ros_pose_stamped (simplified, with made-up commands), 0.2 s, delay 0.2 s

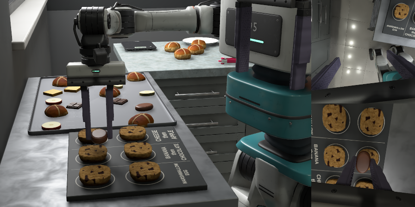R 524 -69 75, 2 6 -100, 92 -39 0, 37. L 345 283 272, 0 0 -100, 0 -100 0, 128. Base. Camera 891 872 465, -46 -84 -30, -88 48 0
right_pose: {position: {x: 0.5244, y: -0.0687, z: 0.0748}, orientation: {x: -0.834, y: -0.550, z: -0.024, w: 0.019}}
right_gripper: {position: 0.0373}
left_pose: {position: {x: 0.3447, y: 0.2831, z: 0.2724}, orientation: {x: -1.000, y: 0.000, z: 0.000, w: 0.001}}
left_gripper: {position: 0.1280}
base: {forward: 0.0000, left: 0.0000, turn_left: 0.000}

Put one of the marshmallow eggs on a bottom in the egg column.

right_pose: {position: {x: 0.5669, y: 0.0126, z: 0.0680}, orientation: {x: -0.818, y: -0.574, z: -0.029, w: 0.022}}
right_gripper: {position: 0.0370}
left_pose: {position: {x: 0.3448, y: 0.2832, z: 0.2723}, orientation: {x: -1.000, y: 0.000, z: 0.000, w: 0.000}}
